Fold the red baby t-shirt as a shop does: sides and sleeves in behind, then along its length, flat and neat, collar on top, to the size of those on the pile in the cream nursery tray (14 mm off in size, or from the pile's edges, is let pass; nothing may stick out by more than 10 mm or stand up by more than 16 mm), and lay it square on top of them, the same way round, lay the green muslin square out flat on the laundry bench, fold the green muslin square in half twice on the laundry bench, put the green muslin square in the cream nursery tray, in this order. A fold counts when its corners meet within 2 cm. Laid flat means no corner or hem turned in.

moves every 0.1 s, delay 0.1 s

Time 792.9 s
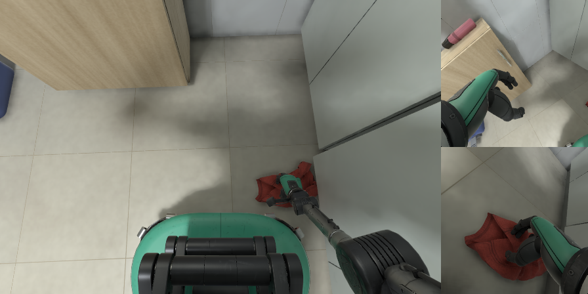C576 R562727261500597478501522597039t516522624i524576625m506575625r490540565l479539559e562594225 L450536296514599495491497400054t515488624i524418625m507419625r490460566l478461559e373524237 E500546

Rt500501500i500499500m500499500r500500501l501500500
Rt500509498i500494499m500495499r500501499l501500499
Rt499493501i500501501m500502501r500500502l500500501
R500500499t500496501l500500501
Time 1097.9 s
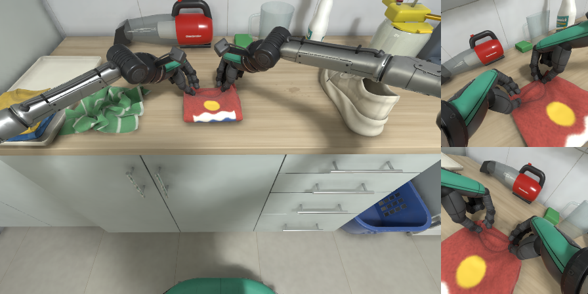C552 R501596384469595504475488596003t515538624i524557625m507556625r490540566l479539559e582540299 L478597381540591513488519403006t515465624i524443625m506444625r490460567l479461559e402558285 E500546

Rt501514495i499494497m499492496r500500497l500500498 Lt500494498i499503499m500504498r500500499
Rt502518493i498492496m499490495 Lt501487495i499507498m499508497r500500497l500500497
Rm500493497r500500497l501500497 Lt502482493i498509497m499511496l501500497
Rt501511495i499495498r500500497 Lm499509496r500500497
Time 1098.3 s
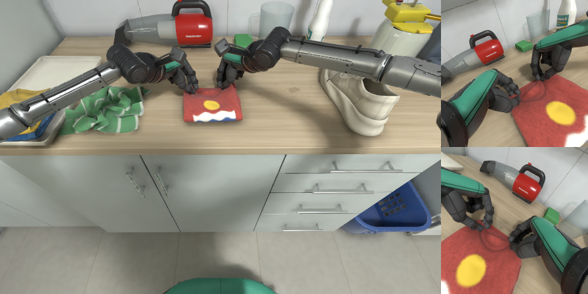C552 R501596384469595504474488596000t516546621i523554624m506551623r490540564l479539557e582540299 L478597381539591513488519403000t516460623i523447624m506447624r490460565l479461558e402558285 E500546

Rt501510496r500500497l501501498 Lr500500497l501499498
Rr500500497l500500498 Lm500509496r500500497l501500498
Ri499494498r500500497l500500498 Li499505498r500500497l500500498
Rl500500498 Lr500500497l500500498
Rt501511495r500501497l500501498 Lt500486494l500500498
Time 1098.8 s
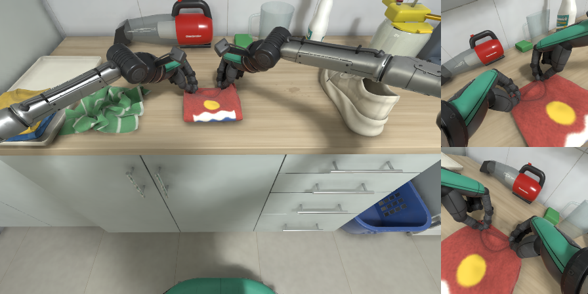C552 R501596384469595504474488596000t516546622i523554624m506550623r490540560l479540554e582540299 L478597381539591513488519403000t517458623i522449624m507447625r490460561l479460554e402558285 E500546

Rm499494497l500501498 Lr500499497l500499498
Ri499493498 Ll500499498
R500498499r499501499l500501499 L501498500
R500495499l500501499 L500495500r499499499l500499499
R501492500r500501499 L500492499
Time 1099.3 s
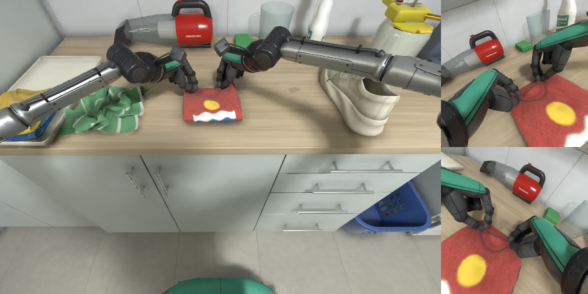C552 R501596384469595504474488596000t516546621i523554624m506550623r490541557l478541552e582540299 L478596381539591513488519403000t517458623i523449624m507447625r490459557l479459552e402558285 E500546

R501490500r500502499 L500490499
R500489500 L500489500r500499499
R500488500 L500488500
R500489500t499494503i500500501m501502502r500498510l501497509 L500489500r500499499
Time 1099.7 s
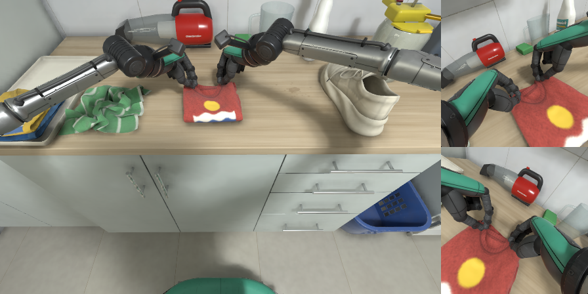C552 R501592384469595504474488596000t516546621i523554624m505550623r490543556l478542551e582538299 L478592381539591513488519403000t517458623i523449624m507447625r490458557l478459551e402557285 E500546

R500491500t499496503i500498501m501499502 L500491500r500499499
R500494500t499498503i500497501e501494500 L500494500
Rt499501500i500498499m500499500l500500502
Rt499504499i499496499m500498499r500500498l500501498
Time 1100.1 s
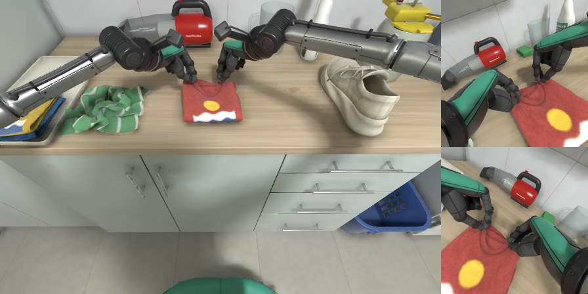C552 R501588384469595504474488596000t516542625i524553626m507550625r490541566l479538560e583536299 L478588381539591513488519403000t517458623i523449624m507447625r490457556l478459551e401555285 E500546

Rm500499499r500500497
Rt499504499m500498499r500500497l500500498
Rr500500498l500501498
Rt499503499i500497499
Rm500499499
hold
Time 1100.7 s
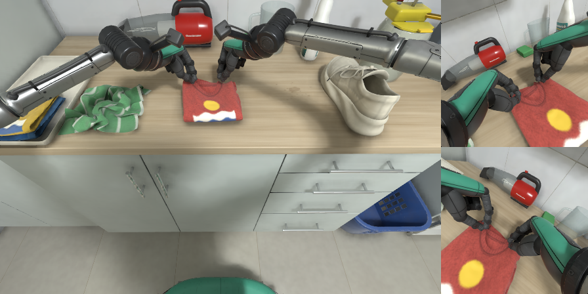C552 R501588384469595504474488596000t516543624i524552626m507550625r490541562l478540556e583536299 L478588381539591513488519403000t517458623i523449624m507447625r490457556l478459551e401555285 E500546

hold
hold
hold
hold
hold
hold
hold
hold
hold
hold
hold
Rt500503499m499499500
hold
Ri499497499
hold
Rt499503499m500498499
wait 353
L500502500
L500505500
L500508500
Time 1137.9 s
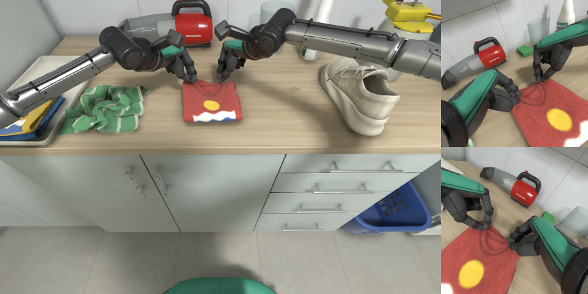C552 R501588384469595504474488596000t516543624i524552626m506550625r490541562l478540556e583536299 L478589381539591513488519403000t517458623i523449624m507447625r490457556l478459551e401555285 E500546

L500509501
L500509501
L500509501
L500508500
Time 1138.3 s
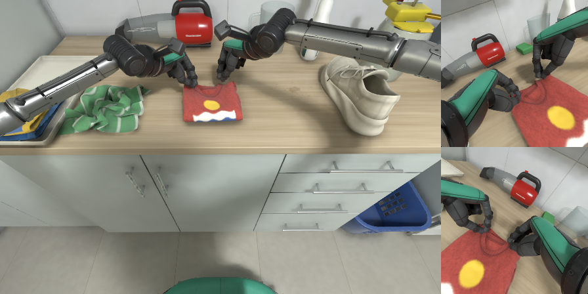C552 R501588384469595504474488596000t516543624i524552626m506550625r490541562l478540556e583536299 L478593381539591513488519403000t517458623i523449624m507447625r490457556l478459551e402557285 E500546

L500507501
L500504503497501501500t499491497i500502499m499506497r500501502l500500501
L500501505494502501500t498500500i501497501m499500499r500502506l500501503
L501498505t498511501i501488501m500490500l501502507
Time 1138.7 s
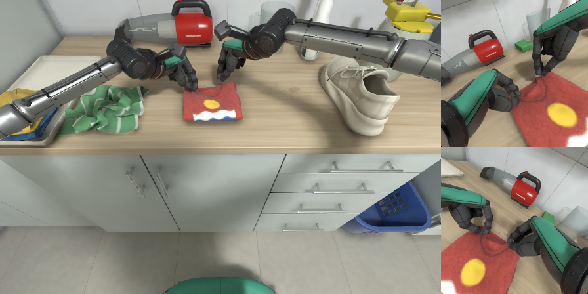C552 R501588384469595504474488596000t516543624i524552626m506550625r490541562l478540556e583536299 L478596382539592509487516402000t517458623i523449624m507447625r490458557l478459552e403558286 E500546

L501498504498499500500t498507501i501493501m500495500l501502506
L500498503500499500500t498513502i500489501m500490501r500500502
R500499500i499498499m500499499 L500499503501499500500t499505501i500496500m500497500r500500502l500500502
R502497501500502501500t499500499i499500499m500502499r500500501l501499501 L500499502502498500500t500508500i500492500m500492500r500500502l500500502
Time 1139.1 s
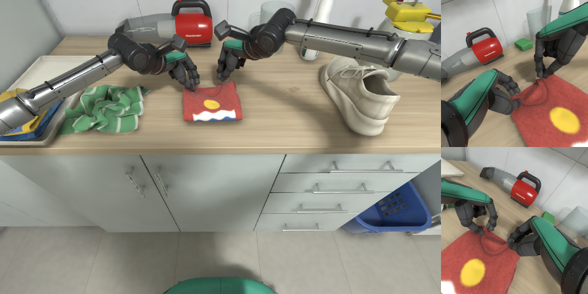C552 R501588384469595504474488596000t516543624i524552626m506550625r490541562l478540556e583536299 L478595384539592507487513402015t515468624i524438625m506438625r490459562l479461558e405557288 E500546

R504495503499504501500t499499500m500502500r500500502l501499502 L500499501503498499500t500501500i500499500m500499500r500500502
R505494503499504501500t499492500i500507500m500509500l500499503 L499496501503499499500t500506500i500494500m500494500r500500502
R504494502499504500500t499496500i500502500m500504500r500500502l500500502 L499493501502499499500t500503500i500498500m500498500
R503495501499503500500t500492500i500507500m500508500r500500502 L499490501t500506500i500494500m500494500
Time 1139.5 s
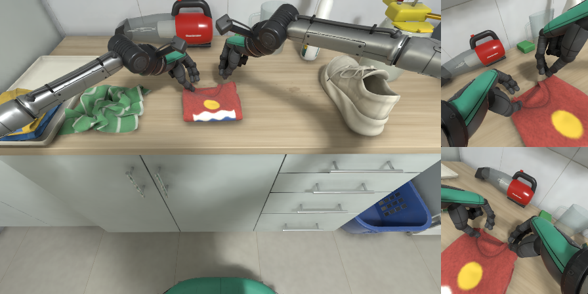C552 R503586385468595504480489597001t515539624i523555625m506555625r490541564l479539559e583535299 L478594385539591511489517402025t515473624i524433625m506433625r490459565l479461560e405557287 E500546

R501496500499503500500t500497500i500502500m500502500l500500501 L499489501500500498500t500502500i500498500m500498500r500501501
R501496499498503500500t500492500i500508500m500507500 L498489501t500503500i500497500m500497500
R501497498t500497500i500503500m500502500 L497490501499500499500
R500498498499502500500t500493500i500507500m500507500 L496491501499500499500
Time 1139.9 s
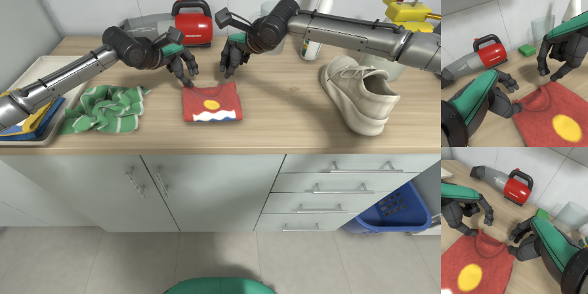C552 R503585385468595503484491598013t515533624i524561625m506561625r490540566l478539560e583534299 L477590385541590512490517402033t515477624i524429625m506429625r490460566l479461560e404556287 E500546

R500499498499502500500t500498500i500502500m500502500 L494493500499500499500
R498499496499501499500t500493500i500507500m500507500 L491494500499500499500
R497499494498501499500t500490500i500510500m500510500 L489494499t500501500m500499500
R495500492498501499500t500491500i500509500 L486494499499500500500
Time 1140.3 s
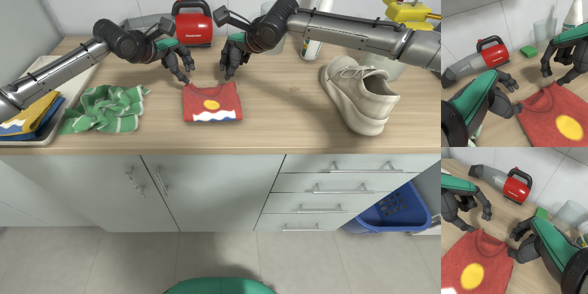C552 R503584384469595503486493599024t515527624i524567625m506567625r490540566l478539560e583534299 L474587385542590510490516402034t515478624i524428625m506428625r490460566l479461560e403555287 E500546

R493501491497501498500 L484495499498500500500e492493497
R491502491497500497500 L482495500
R490502491496499497500i500499500m500499500 L480496500499500500500i500499500
R491501491496499497500i500499500 L478497499498500500500
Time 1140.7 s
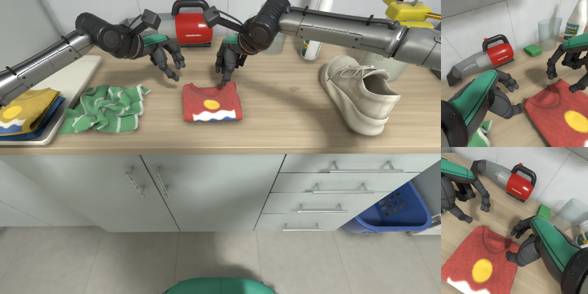C552 R500585380472596499487497599039t515520624i524574625m506574625r490540566l478539560e582533299 L467584385543590509490514401036t515478624i524428625m506427625r490460566l479461560e399552285 E500546

R491501492497500497500 L479498499498500500500
R492502494497500498500 L487499499
R492502496497500498500
R493503496498500498500
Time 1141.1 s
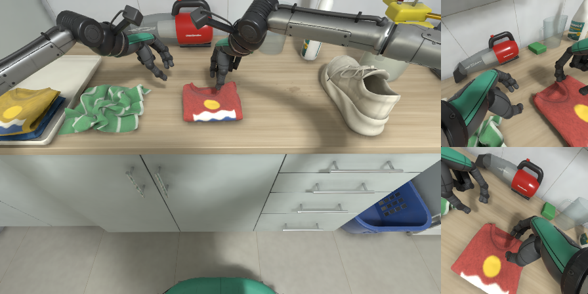C552 R496586377475597494486503599038t515520624i524573625m506573625r490540566l478539560e578532301 L460584385543590507490512401036t515478624i524427625m506427625r490460566l479461560e397552283 E500546

R493503497499500498500
R493503496
R493504497500500498500e493497502
R493505497500500498500
